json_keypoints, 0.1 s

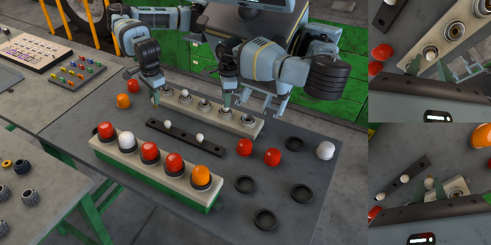R 470 -186 105, 1 0 -100, -31 -95 -1, 24. L 333 43 109, 0 -1 -100, -79 -61 0, 42. Base. Camera 1087 436 816, -56 -44 -70, -58 81 -4
{"right": {"points": [468.9, -186.1, 225.3, 476.4, -164.7, 105.4, 462.6, -206.6, 105.2]}, "left": {"points": [333.0, 44.5, 229.3, 308.9, 24.3, 109.4, 357.9, 62.5, 109.3]}, "base": [0.0, 0.0, 0.000]}

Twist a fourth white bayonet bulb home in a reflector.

{"right": {"points": [428.0, -199.7, 243.8, 428.5, -179.8, 123.9, 427.6, -218.7, 123.7]}, "left": {"points": [364.7, 41.4, 255.6, 339.3, 20.8, 135.6, 390.3, 61.2, 135.5]}}
